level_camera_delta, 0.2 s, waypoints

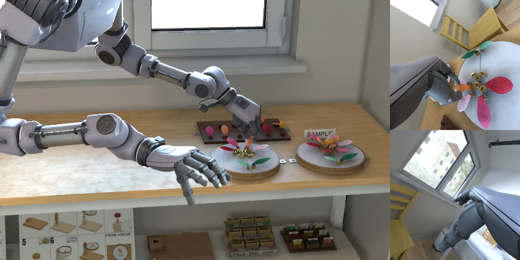R 37 678 1217, 60 71 -36, 59 -70 -40, 96, tips 15 -12 123, 26 105 124, 5 106 125, -16 106 122, -40 102 103. L 195 853 1875, 33 92 22, -74 11 66, 8, tips 15 -30 124, 22 -60 126, 5 -45 63, -12 -42 56, -28 -40 51. Base. Camera 930, 1 41 91, 100 -2 0

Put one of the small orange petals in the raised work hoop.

R500500500 L501501500500500500492t502487497i499513496m500500500r500500500l500500500 B500500500
